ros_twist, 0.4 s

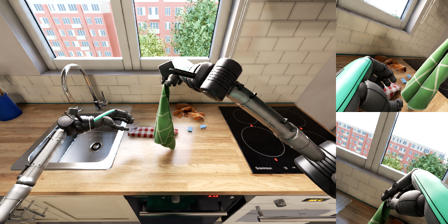R 490 2 535, 46 42 -78, 84 7 54, 0, tips 17 46 125, 28 51 126, 4 46 126, -13 47 122, -27 49 110. L 490 175 337, -17 -89 -42, -95 26 -17, 33, tips 15 -23 125, 21 -71 125, 4 -71 125, -12 -71 122, -27 -73 109. Base. Head 0 39. Camera 88 0 734, 77 0 -63, 0 -100 0

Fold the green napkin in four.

right_twist: {linear: {x: 0.000, y: 0.000, z: 0.000}, angular: {x: 0.00, y: 0.00, z: 0.00}}
right_gripper: {position: 0.000}
right_thumb: {thumb_x: 0.000, thumb_y: 0.000, thumb_z: 0.000}
right_index: {index_x: 0.000, index_y: 0.000, index_z: 0.000}
right_middle: {middle_x: 0.000, middle_y: 0.000, middle_z: 0.000}
right_ring: {ring_x: 0.000, ring_y: 0.000, ring_z: 0.000}
right_little: {little_x: 0.000, little_y: 0.000, little_z: 0.000}
left_twist: {linear: {x: 0.000, y: 0.000, z: 0.000}, angular: {x: 0.00, y: 0.00, z: 0.00}}
left_gripper: {position: 0.034}
left_thumb: {thumb_x: 0.000, thumb_y: 0.000, thumb_z: 0.000}
left_index: {index_x: 0.000, index_y: 0.000, index_z: 0.000}
left_middle: {middle_x: 0.000, middle_y: 0.000, middle_z: 0.000}
left_ring: {ring_x: 0.000, ring_y: 0.000, ring_z: 0.000}
left_little: {little_x: 0.000, little_y: 0.000, little_z: 0.000}
cmd_vel: {linear: {x: 0.000, y: 0.000}, angular: {z: 0.000}}
head: {pan: 0.00, tilt: 0.00}
